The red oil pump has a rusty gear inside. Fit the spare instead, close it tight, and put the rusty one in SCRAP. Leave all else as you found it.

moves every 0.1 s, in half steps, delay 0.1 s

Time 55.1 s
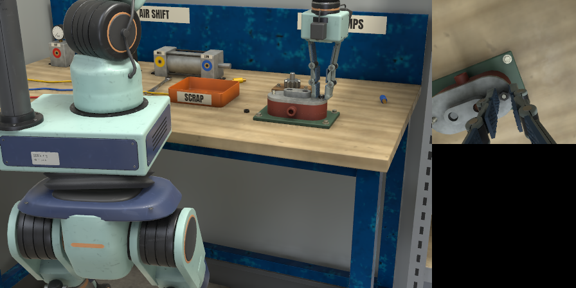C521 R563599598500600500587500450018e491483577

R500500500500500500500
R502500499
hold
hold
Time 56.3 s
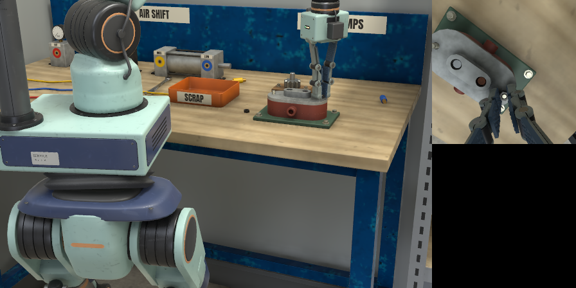C521 R563599598499600500576501565012e496481568

R506498500500384497500
R506498500502384499500
R506498500502384499500
R507498502503386497500
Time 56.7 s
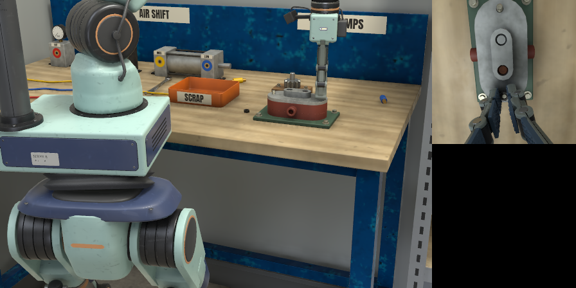C521 R562599597499600499488501599012e499481562

R505498503503386497500
R505498503503386497500
R507498505503382497500e521502466
R505498506503384497500e523504465
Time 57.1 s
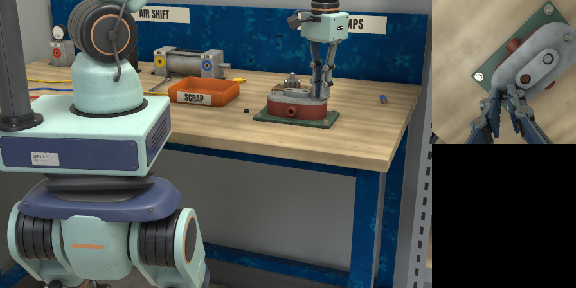C521 R563599597499600499416500555012e503481556

R505498506503384497500
R504498507503384497500
R504498507503384497500
R501498507503384500500
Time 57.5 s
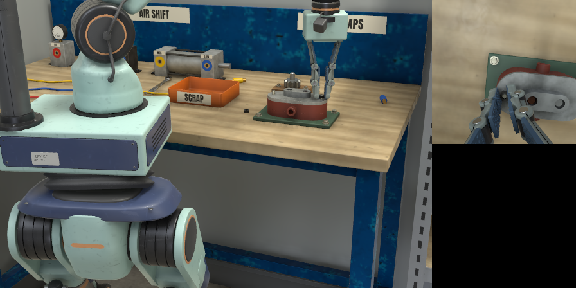C521 R563599597500600499402500482012e507482550

R501498507503384500500
R501498507504384499500
R500498506504386499500
R498498507503384500500e521514463
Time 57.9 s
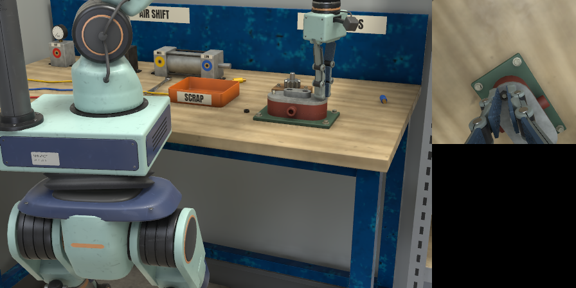C521 R564599597500600499450499413012e511484544

R497498505503390500500
R498498504503434500500
R498498504503476500500
hold
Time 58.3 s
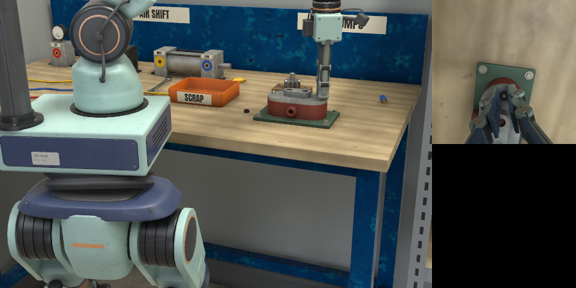C521 R564599597500600499500499400012e514486539

hold
R497498503502500499510
R497498503502500499507
hold
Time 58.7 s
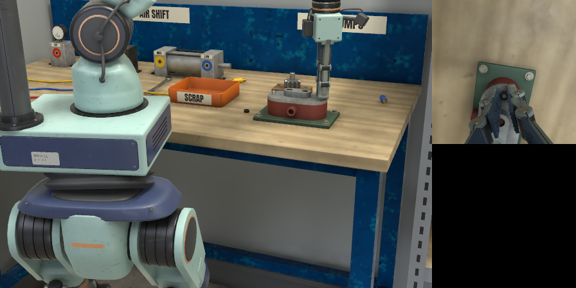C521 R563598598501600500501500400019e513486539

R500500500
R500500500500510503500
R500500500500550503500
R500502500500592500500
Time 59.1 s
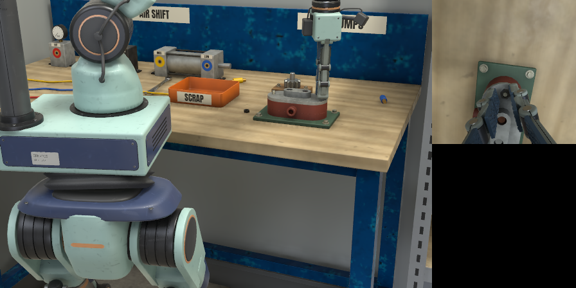C521 R563598598500600500484500401019e513486540

R500500500500610500500
R500498500500612500500
R500500500498614501500
R500500500498614501500e485494526
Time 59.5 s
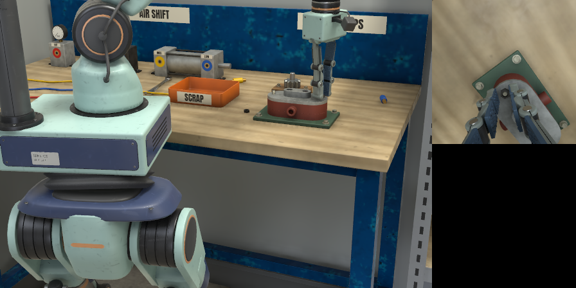C521 R563598598500600500416500446019e508482547

R501500502501616502500
R502500499501616502500
R500500500498614501500
R500500500498614501500
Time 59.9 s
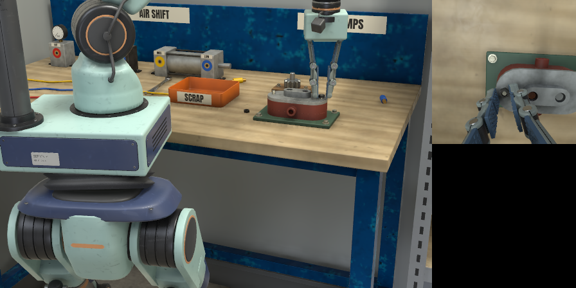C521 R563598598500600500405500531019e505481553

R500500500498614501500
R500500500500614500500
R500500500500614500500
R500500500500616500500e487498522
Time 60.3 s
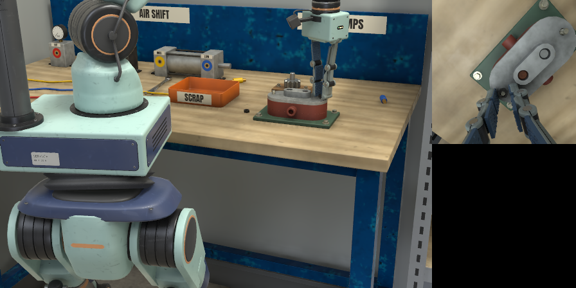C521 R563598598500600500473500596019e501480559

R500500500498614501500
R500500500500614503500
R500500500501614502500
R500500500500614500500
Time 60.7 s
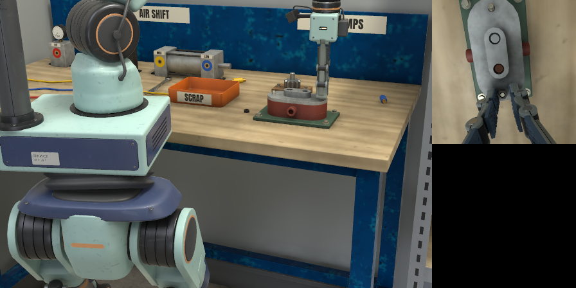C521 R563598598500600500556500583019e498481565

R500500500500614500500
R500502500500614500500
R500502500498616501500
R500500500498614501500
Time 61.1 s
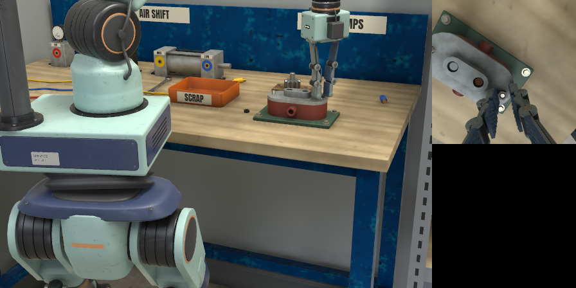C521 R563598598500600500598500520019e494482572

R500500500500612500500
R499500498500608500500e487506522
R500500500500566500500
hold
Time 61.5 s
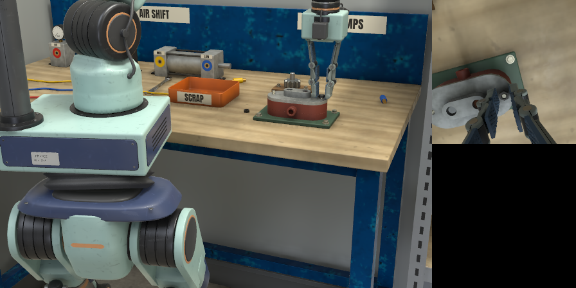C521 R563598598500600500587500450019e491483576

R500500500500502500500
hold
R500500500500500500481
hold
hold
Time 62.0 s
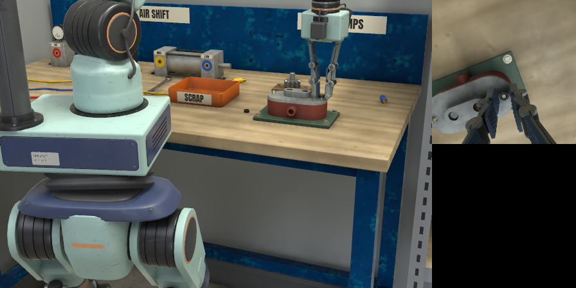C521 R563598598500600500587500450013e491483576

hold
hold
hold
R502500499500492500500
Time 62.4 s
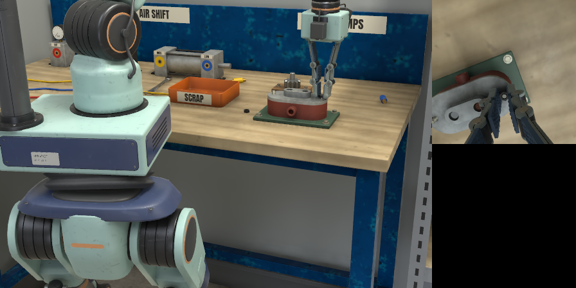C521 R563598598500600500587500450012e491483576

R502500499500452500500
R502500499499408498500
R502500499499390498500
R502500499500384500500
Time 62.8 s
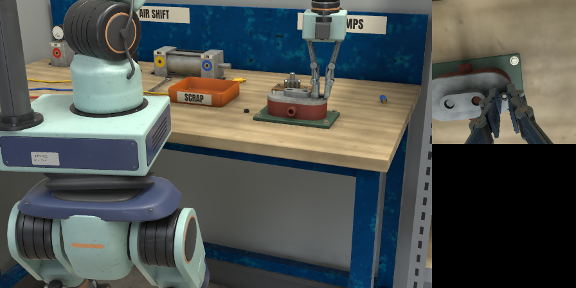C521 R563598598500600500600500495012e493482573

R503500497502384499500
R504500499502384499500
R504500499500386497500
R506500500500384497500
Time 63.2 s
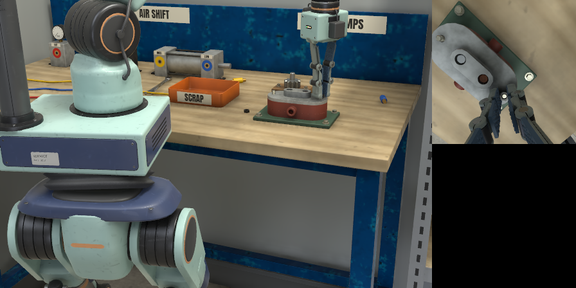C521 R562598598500600500560500580012e496481567

R506500500502386499500e521498466
R506500500502384499500
R507500502502384499500
R505500503502384499500
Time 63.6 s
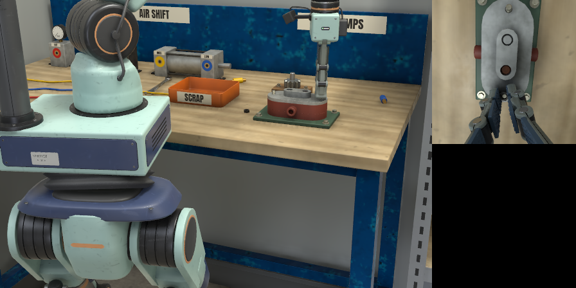C521 R562598597499600499488501599012e500480560

R507498505503384497500
R507498505503386497500
R505498506503384497500
R505498506503384497500
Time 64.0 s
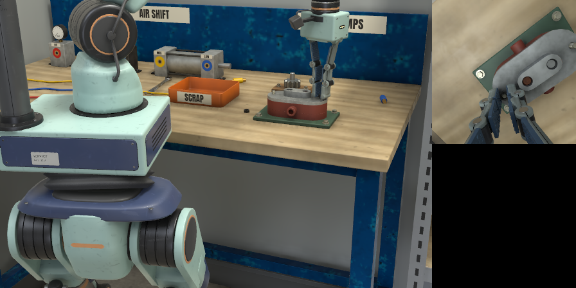C521 R563598597499600499416500555012e504481554

R504498507503386497500e520506465
R504498507504384499500
R501498507504384499500
R501498507503384497500
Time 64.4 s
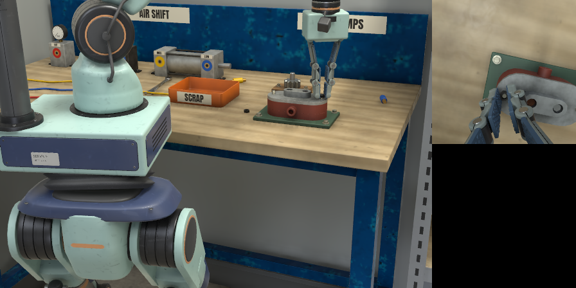C521 R563598597500600499408499461012e508482548

R501498507502384499500
R498498507503384500500
R498498507503384500500
R497498505503392500500
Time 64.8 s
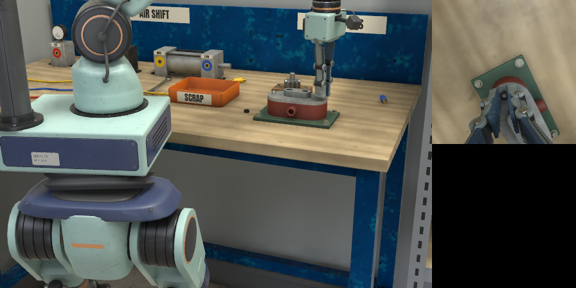C521 R564598597500600499460499408012e512485542

R497498505503432500500
hold
R497498503503496500500
hold
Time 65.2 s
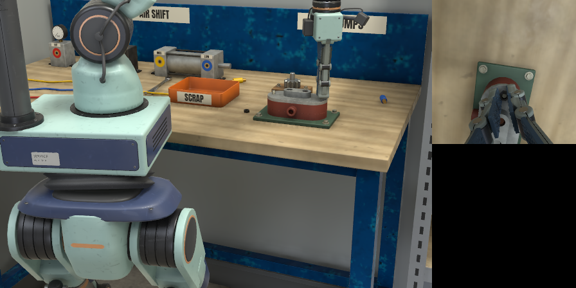C521 R564598597500600499500499400012e513486540

R497498503503500500510
R497498503503500500507
hold
R498500501
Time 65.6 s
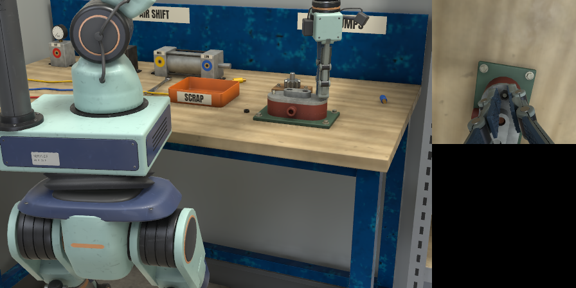C521 R563598598500600500501500400019e513486539

R500500500500508500500
R500500500498550501500
R500500500498592501500e488492520
R500500503500610500500
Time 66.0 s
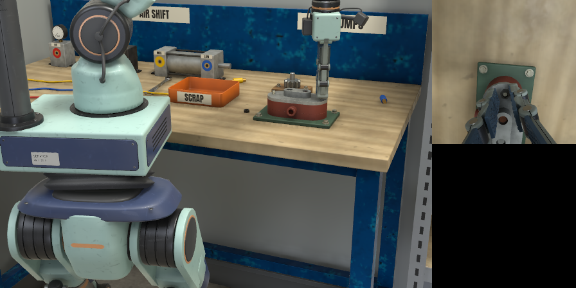C521 R563598598500600500475500403019e512485542

R500500500501614502500
R500500500500614503500
R500500500498616501500
R500500500498614501500
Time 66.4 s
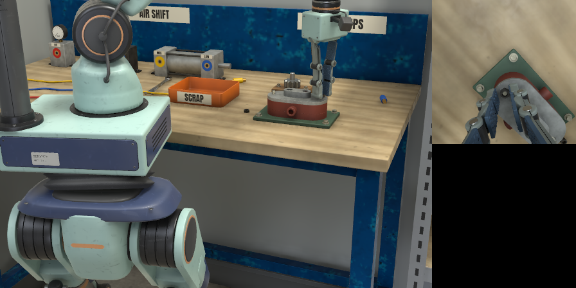C521 R563598598500600500406500466019e508482548

R500500500500614500500
R502500499500612500500
R500500500498614501500e487496524
R500500500498616501500
